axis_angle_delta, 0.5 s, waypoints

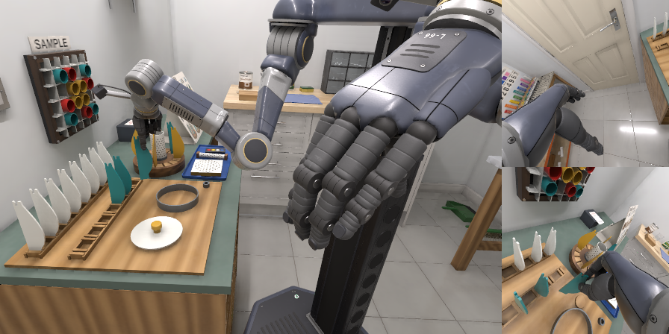R 462 -360 169, 6 -1 -100, -13 -99 1, 0, tips 15 40 124, 16 54 126, 6 44 64, -10 41 58, -21 40 52. L 360 313 359, 0 0 -100, -100 0 0, 96, tips 15 12 123, 21 -106 124, 4 -106 125, -13 -107 122, -28 -104 102. Base. Camera 537 449 485, -43 -79 -44, -89 46 5

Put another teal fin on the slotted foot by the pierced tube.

right position: 1.1 -4.7 1.7; rotation: -0.04 0.08 1.00 21.5; thumb: 0.1 0.9 -0.3; index: 0.1 -0.8 -0.3; middle: 0.0 0.1 -0.2; ring: -0.1 0.2 -0.2; little: 0.0 0.2 -0.2
left position: 0.1 0.0 0.0; rotation: 0.93 -0.34 -0.14 0.1
base: 0.0 0.0 0.0
